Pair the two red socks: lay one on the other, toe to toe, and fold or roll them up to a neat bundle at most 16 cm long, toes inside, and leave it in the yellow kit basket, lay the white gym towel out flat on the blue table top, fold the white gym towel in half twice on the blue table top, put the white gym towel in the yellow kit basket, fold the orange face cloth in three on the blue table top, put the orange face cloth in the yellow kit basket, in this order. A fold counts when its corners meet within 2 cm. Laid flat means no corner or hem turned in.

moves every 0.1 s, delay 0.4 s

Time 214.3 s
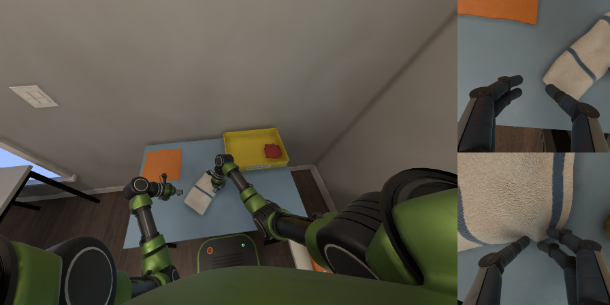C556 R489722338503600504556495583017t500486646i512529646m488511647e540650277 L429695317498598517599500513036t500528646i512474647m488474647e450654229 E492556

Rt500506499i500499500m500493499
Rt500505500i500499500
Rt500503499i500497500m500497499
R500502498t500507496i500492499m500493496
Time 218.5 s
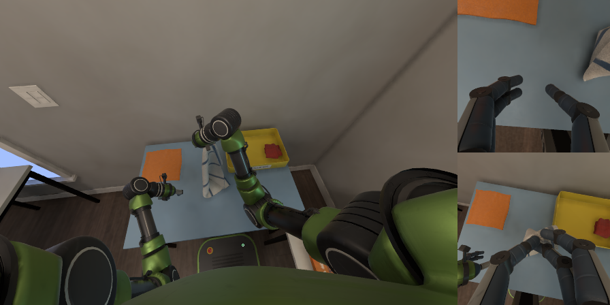C556 R476627352486587548593495535000t500501644i512519644m488503648e532646286 L429695317498599517599500513036t500528646i512474647m488474647e450654228 E492556

R490430512509515509500
R493447509507512507500
R497470505t500506495m500491494
R500489501
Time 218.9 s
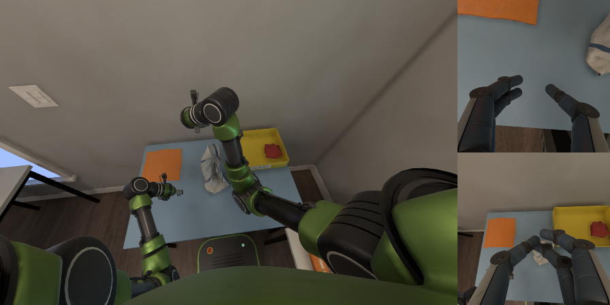C556 R472602358487579560598503517000t500502644i512518644m488503648e521637296 L429695316498599517599500513036t500528646i512474647m488474647e450654228 E492556

hold
Rt500501499i500503501m500495497
Rt500496501i500507502m500499499
Rt500496501
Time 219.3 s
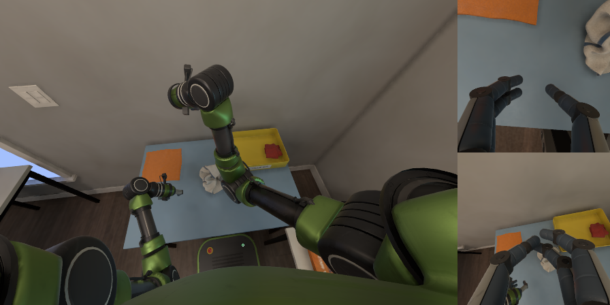C556 R470585361490574567599509505000t500501643i512518644m488503647e512627303 L430695316498599517599500513036t500528646i512474647m488474647e451654228 E492556

hold
R502502499499500500500t500498501m500499500
R508514501497500498500t500492501m500506500
R515530503495499496500t500481502i500502500m500517501
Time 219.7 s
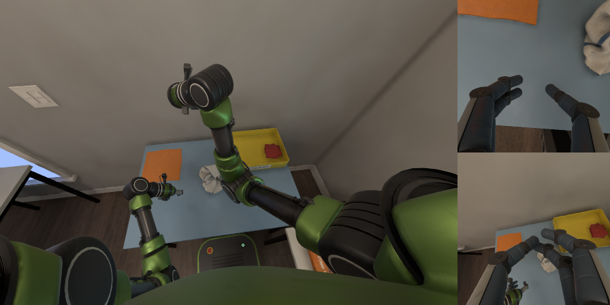C556 R469585361490573567599509505000t500499643i512521645m488504646e511627303 L429695316498599517599500513036t500528646i512474647m488474647e450654228 E492556

R523550505492498494500t500478501m500518500
R529564506490498492500t500481501m500519501
R534573505488498491500
R536577503487498490500t500495500m500506500
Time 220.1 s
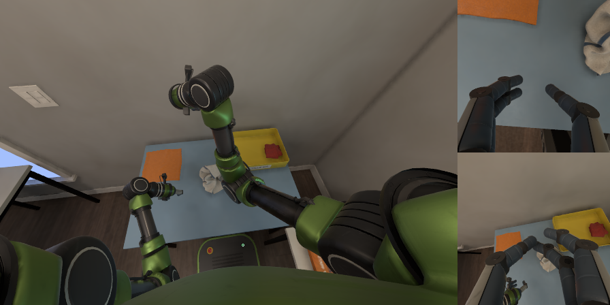C556 R471588361491575566600508505004t500494644i512524646m488506646e512627303 L430695316498599517599500513036t500528646i512474647m488474647e451654228 E492556

R537577499486497492500i500500501
R538576494485498493500
R539575489484498495500t500501500
R539574485484498496500
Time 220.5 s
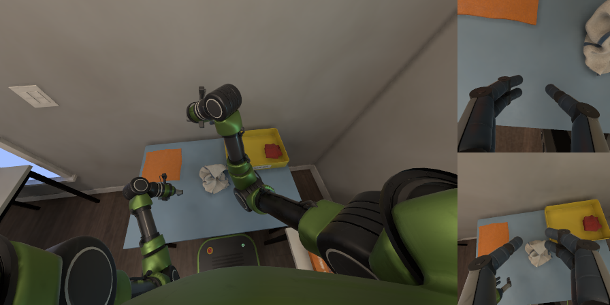C556 R480610363496583556600500507036t500473645i512526646m488526647e523636298 L429695316498599517599500513036t500528646i512474647m488474647e450654228 E492556

R539573480484498497500
R539571475484499498500
R538569469483500499500
R537568464483500501500
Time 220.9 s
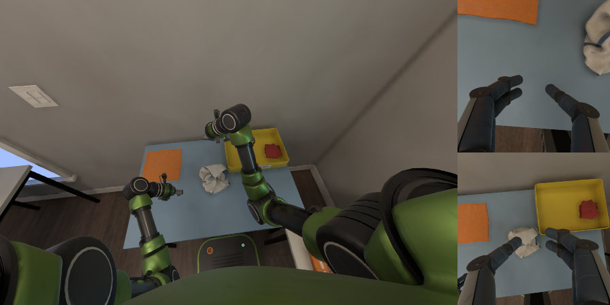C556 R495640360502592538599493511037t500473645i512526647m488526647e539647285 L429695316498599517599500513036t500528646i512474647m488474647e450654228 E492556

R536565460483501502500
R534561459484501502500
R528551464486501502500
R521538472490500502500
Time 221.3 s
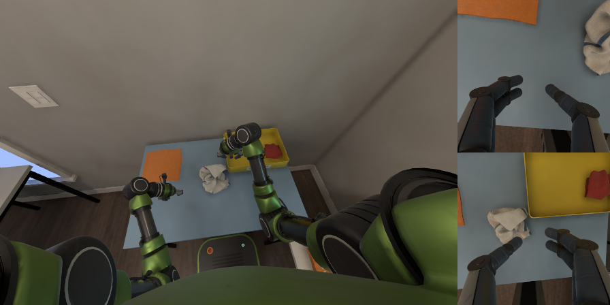C556 R506662352503598522599494513036t500473645i512526647m488526647e546652275 L429695316498599517599500513036t500528646i512474647m488474647e450654228 E492556

R512522484494500501500
hold
hold
R500500499
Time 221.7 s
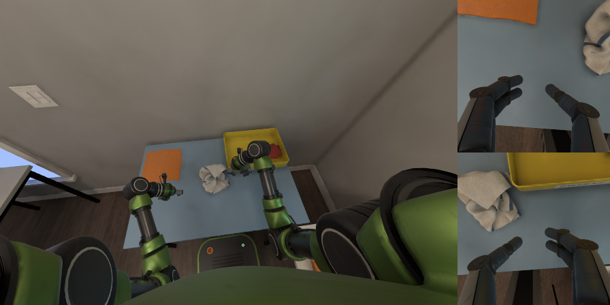C556 R517682339500600504599499513036t500473645i512526647m488526647e553654261 L429695317498598517599500513036t500528646i512474647m488474647e450654228 E492556

hold
hold
R496506500499498504500
R490516502496495509500
R482529505493491515500
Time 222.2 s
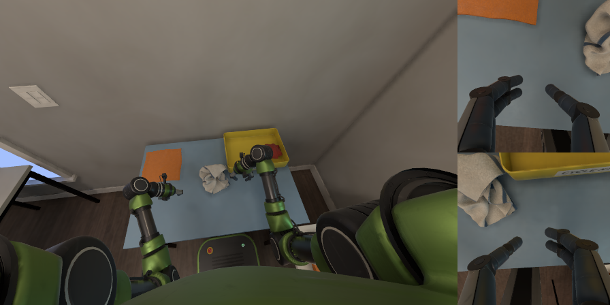C556 R519686336500600500599500513036t500473645i512526647m488526647e554655257 L429695317498599517599500513036t500528646i512474647m488474647e450654228 E492556

R475539507491488521500
R471545507490486524500
R471546508490486525500
R475540506492489520500
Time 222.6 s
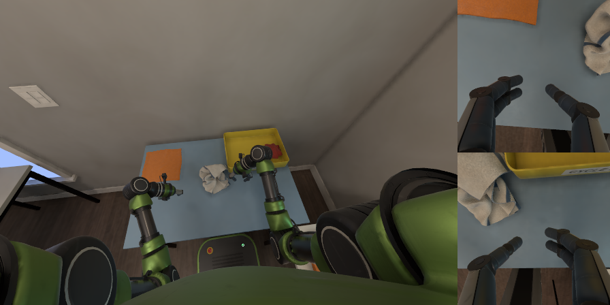C556 R516691337492600496598509518036t500473645i512526647m488526647e554655260 L429695317498598517599500513036t500528646i512474647m488474647e450654228 E492556

R482533504495493514500
R488527501497497507500
R491524500
R493524499
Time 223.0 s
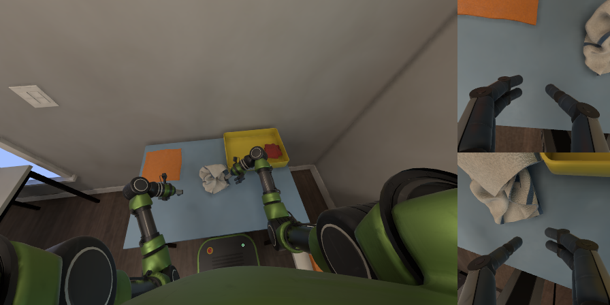C556 R505706339467592481588538530036t500473645i512526647m488526647e552653270 L429695317498599517599500513036t500528646i512474647m488474647e450654228 E492556

R493523500
R495518500
hold
R500503499
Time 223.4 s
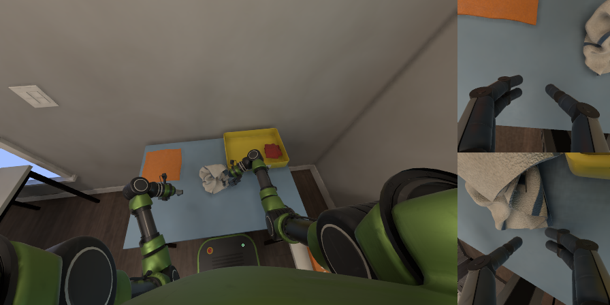C556 R502714340462590477584544531036t500473645i512526647m488526647e551652274 L429695316498599517599500513036t500528646i512474647m488474647e450654228 E492556

Ri500501500
hold
hold
R509500495i500502500
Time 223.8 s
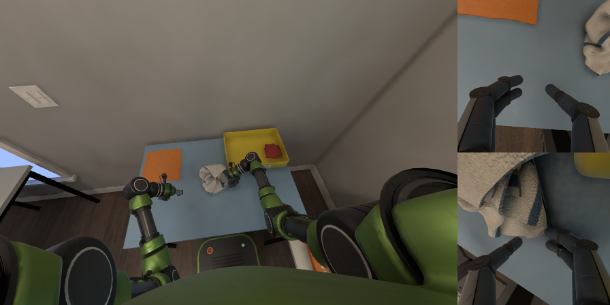C556 R500720340462590477584544531036t500473645i512525647m488526647e551651277 L429695316498599517599500513036t500528646i512474647m488474647e450654228 E492556

R519500492
R527500488
R530500487i500503500
R531500486i500502500
R532500486i500500501
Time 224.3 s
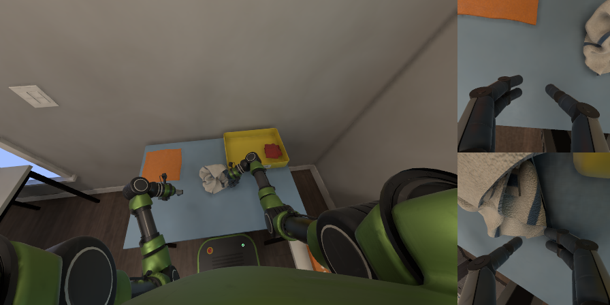C556 R502720339462590478584544531036t500473645i512525646m488526647e551652275 L429695316498599517599500513036t500528646i512474647m488474647e450654228 E492556

R531499487i500499500
R531500487
R529499488
R526500488
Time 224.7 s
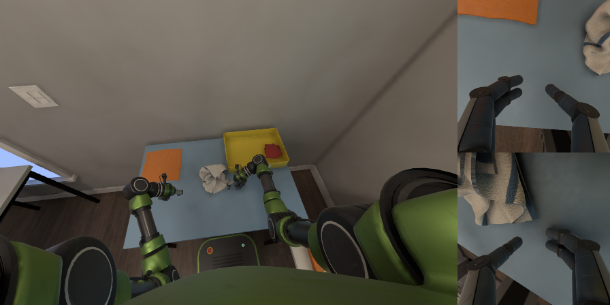C556 R512720335462590478584544531037t500473645i512527646m488526647e554653270 L429695317498599517599500513036t500528646i512474647m488474647e450654228 E492556

R517499492
R509496496
R502489498
R500481499
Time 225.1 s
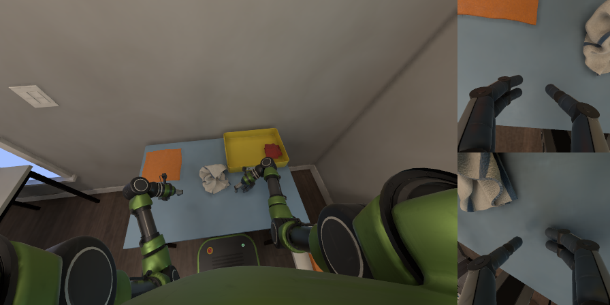C556 R521720331462590478584544531036t500473645i512526646m488526647e555654266 L429695317498599517599500513036t500528646i512474647m488474647e450654228 E492556

R500470499
R500465499
R500472499
hold
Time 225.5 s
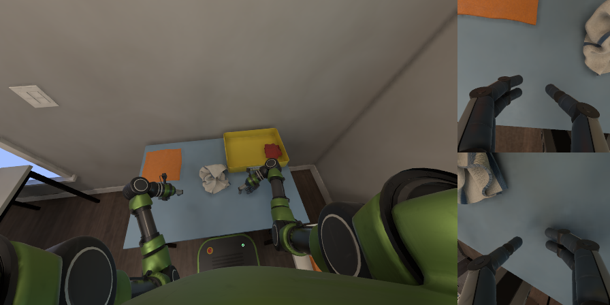C556 R525718329462590478584544531036t500473645i512526646m488526647e556654264 L429695317498599517599500513036t500528646i512474647m488474647e450654228 E492556

hold
hold
hold
R487500502503499496500m500499500
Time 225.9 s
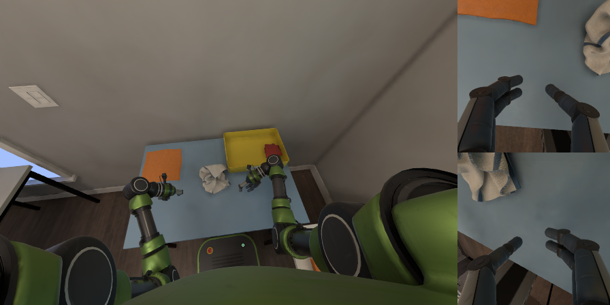C556 R525708330462590478584543531036t500473645i512526646m488526647e556654262 L429695317498599517599500513036t500528646i512474647m488474647e450654228 E492556

R471501504506498491500t500504499i500497499m500496499
R449503507510496485500t500503500i500497500m500496500
R435504510513495481500i500498500
R426505512515494479500t500507498i500495499m500495498
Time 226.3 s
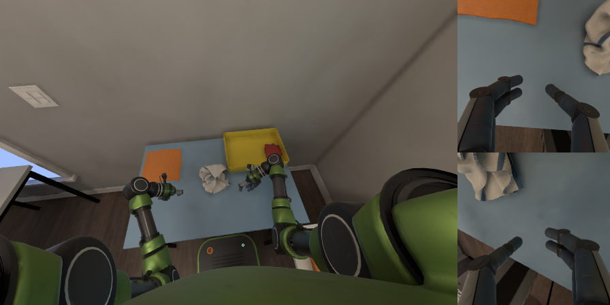C556 R524708330463590478585543532036t500473645i512526646m488526647e555654262 L429695317498599517599500513036t500528646i512474647m488474647e450654228 E492556

R426505512515495479500t500501500i500500501m500499500
R438508510513496482500t500505499i500496499m500496499
R453513507511497487500t500498501i500500501m500501501
R472520504507498492500t500502500i500497500m500498500
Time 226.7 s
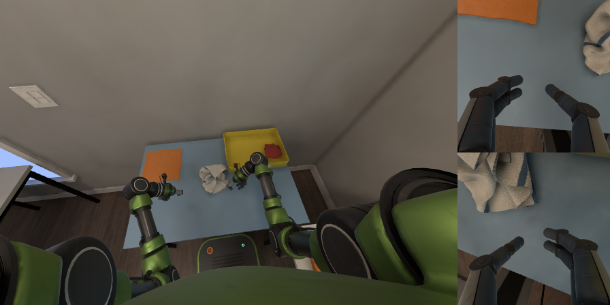C556 R509709333481597487589523540030t500476645i512524646m488523647e553654262 L429695317498599517599500513036t500528646i512474647m488474647e450654228 E492556

R486524502t500497501i500501501m500502501
R495526501
R499525499
R500518499
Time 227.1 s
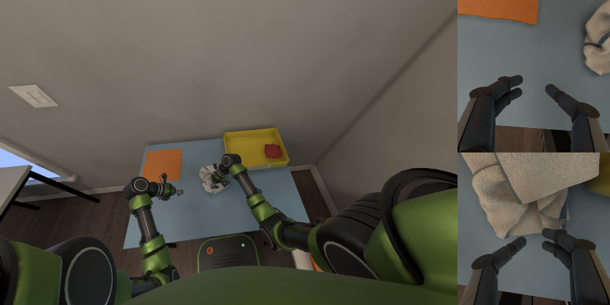C556 R488714337503600501589497546025t500479645i512521646m488520646e545653269 L430695317498599517599500513036t500528646i512474647m488474647e451654228 E492556

hold
hold
hold
Rt500498501
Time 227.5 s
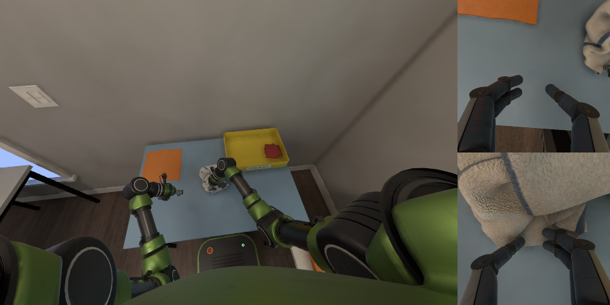C556 R487722337504600502589496546027t500477645i512522647m488522647e544652271 L429695317498599517599500513036t500528646i512474647m488474647e450654228 E492556

hold
Rt500503501i500495500m500495500
R500503499
R499503498t500504501i500494500m500495500
R499503498t500505500i500494500m500494500
R499503498t500505500i500494500m500494500
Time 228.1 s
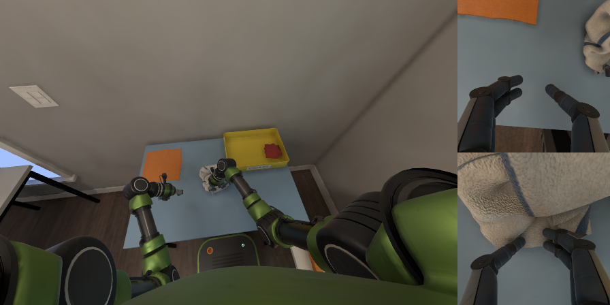C556 R486723338503600502589496546027t500478645i512522647m488522647e544652272 L429695317498599517599500513036t500528646i512474647m488474647e450654228 E492556

R499503498t500505500i500494500m500494500
R499503498t500499500i500493499m500494499
R499503498i500493499m500494499
R499503498i500493499m500494499
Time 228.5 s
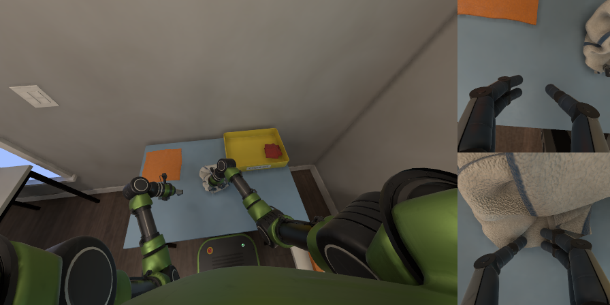C556 R486722337503600502589496546018t500482645i512517647m488517647e544652272 L429695317498598517599500513036t500528646i512474647m488474647e450654229 E492556

R498503498i500494500m500495500
R498502497i500494500m500495500
R497501497i500499499m500495500
Ri500499499m500495500
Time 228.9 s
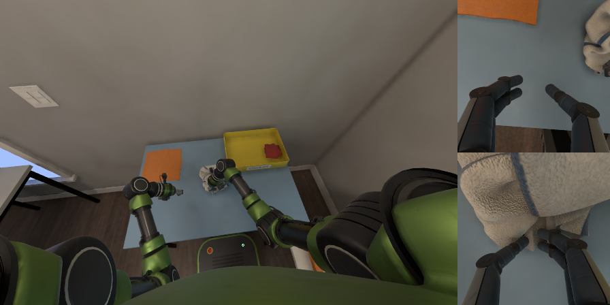C556 R485723337503600502589496546012t500484645i512513647m488512647e543652271 L429695317498599517599500513036t500528646i512474647m488474647e450654228 E492556

Rm500495500
R499501498m500494500
Rt500499500m500498499
R500501498t500504499i500495498m500495497
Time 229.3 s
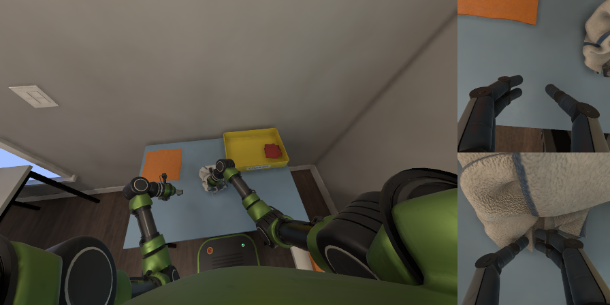C556 R484722337504600502589496546008t500483645i512510647m488507647e543652271 L429695317498599517599500513036t500528646i512474647m488474647e450654228 E492556

Rt500509497i500491497m500492496
Rt500511496i500489496m500490495
Ri500492497
Rt500509496
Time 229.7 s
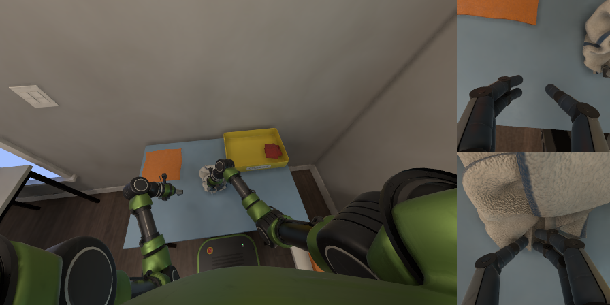C556 R484722336504600502589496546007t500483645i512510647m488504647e543652271 L429695317498599517599500513036t500528646i512474647m488474647e450654228 E492556

Rt500509497
R501495498
R503484495
R505471492i500495498
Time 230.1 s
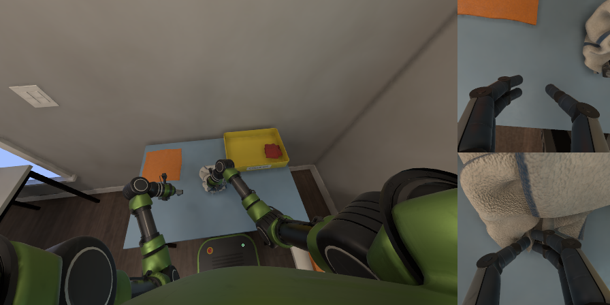C556 R484723336504600502589496546000t500487643i512504645m488502645e543652271 L429695317498599517599500513036t500528646i512474647m488474647e450654228 E492556

R507460488
R507455487
R507453487
R507460489
R505474493
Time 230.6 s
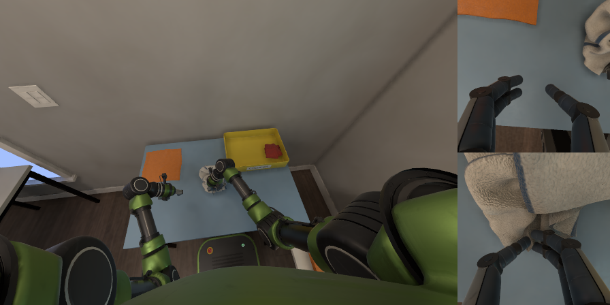C556 R485717334503600502589496546000t500487644i512504645m488502646e545653268 L429695316498599517599500513036t500528646i512474647m488474647e450654228 E492556

hold
hold
hold
hold
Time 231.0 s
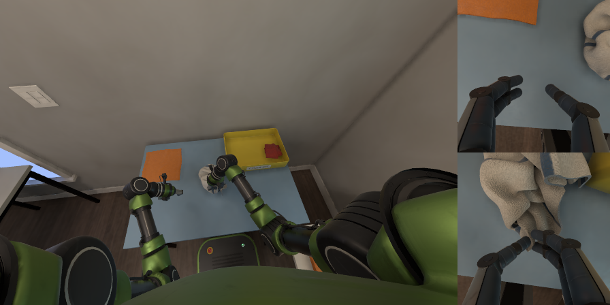C556 R487702331503600503589496546000t500487644i512504645m488502646e547654265 L429695317498599517599500513036t500528646i512474647m488474647e450654228 E492556

hold
hold
hold
R498485503502502502500
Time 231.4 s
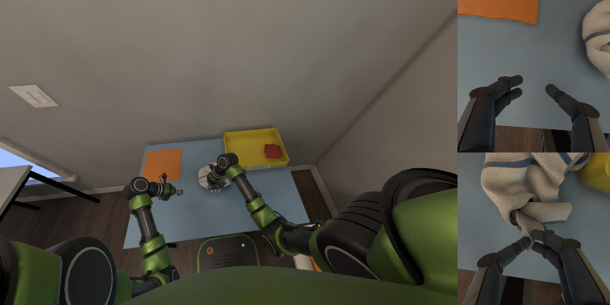C556 R488700330504600502589496546000t500487644i512504645m488502646e547654265 L429695317498599517599500513036t500528646i512474647m488474647e450654228 E492556

R495468507505503503500
R492447512509506504500
R491434515512507505500
R490426517513508506500
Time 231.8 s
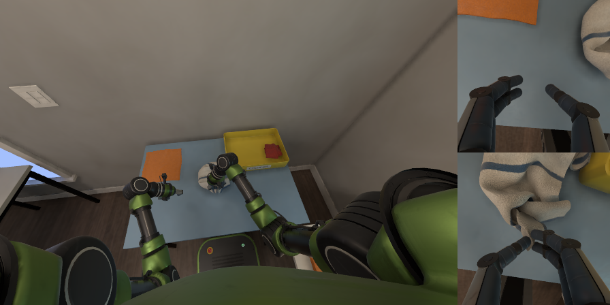C556 R488700330504600502589496546000t500487644i512504645m488502646e547654265 L429695317498599517599500513036t500528646i512474647m488474647e450654228 E492556

R490423518513509506500
R489422518513509506500
R489422518513509506500m500491496
R488422518513509507500i500495497
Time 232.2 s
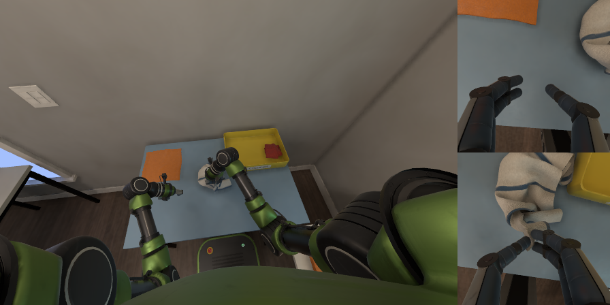C556 R485682335499599513592496539000t500487644i512504645m488502646e546653267 L429695317498599517599500513036t500528646i512474647m488474647e450654228 E492556

R488422518513509507500
R489422517513509507500
R489422518514509506500i500495498
R489423518514509506500
